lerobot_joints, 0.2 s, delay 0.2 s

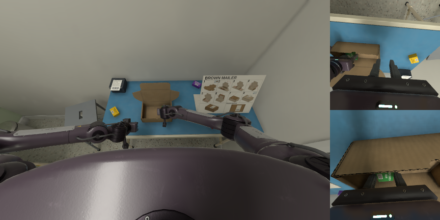R joints 40 15 -84 68 -15 -53 96, 531 -9 30, 53 0 -85, -1 100 0, 46. L joints 53 67 -106 127 -10 -57 104, 377 198 153, 53 -1 -85, 2 100 0, 26. Torso joints 904. Base. Camera 121 1 796, 48 -1 -88, -2 -100 0
{"right_j1.pos": 39.6, "right_j2.pos": 15.1, "right_j3.pos": -84.1, "right_j4.pos": 67.9, "right_j5.pos": -15.0, "right_j6.pos": -52.7, "right_j7.pos": 95.9, "right_grip.pos": 42, "left_j1.pos": 53.0, "left_j2.pos": 67.0, "left_j3.pos": -106.4, "left_j4.pos": 126.9, "left_j5.pos": -10.1, "left_j6.pos": -57.4, "left_j7.pos": 104.3, "left_grip.pos": 24, "t1.pos": 904.0, "forward.pos": 0.0, "left.pos": 0.0, "turn_left.pos": 0.0}

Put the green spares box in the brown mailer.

{"right_j1.pos": 39.3, "right_j2.pos": 14.8, "right_j3.pos": -84.4, "right_j4.pos": 67.0, "right_j5.pos": -14.3, "right_j6.pos": -51.7, "right_j7.pos": 95.7, "right_grip.pos": 55, "left_j1.pos": 53.0, "left_j2.pos": 67.0, "left_j3.pos": -106.4, "left_j4.pos": 126.8, "left_j5.pos": -10.1, "left_j6.pos": -57.4, "left_j7.pos": 104.3, "left_grip.pos": 24, "t1.pos": 904.0, "forward.pos": -0.1, "left.pos": 0.0, "turn_left.pos": 0.0}
